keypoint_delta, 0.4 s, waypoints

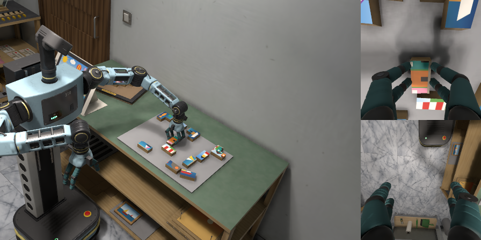R -241 1011 923, 0 100 0, 57 0 82, 112, tips 19 -66 131, 19 66 131, -19 66 131, -19 -66 131. L 152 1265 1508, 0 100 0, 79 0 -61, 35, tips 19 25 131, 19 -26 131, -19 -26 131, -19 25 131. Base. Camera 1301, 9 59 80, 99 -15 0

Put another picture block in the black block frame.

R500500500500500500500500500 L500483500488499509512500491t500491497i500515495m500514496r500487496 B500500500
